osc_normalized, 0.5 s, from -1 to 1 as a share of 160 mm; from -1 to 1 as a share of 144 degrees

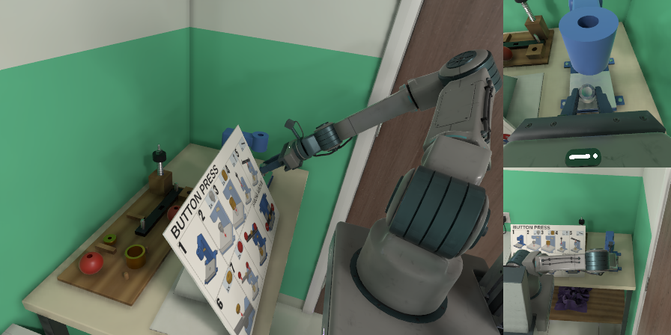R 393 -412 77, 75 0 -66, 0 -100 1, 31. Base. Camera 256 434 594, 18 -83 -52, -96 -27 11

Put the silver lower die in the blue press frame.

[0.074, 0.005, -0.034, 0.000, 0.000, 0.000, 0.99, 0.000, 0.000, 0.000]
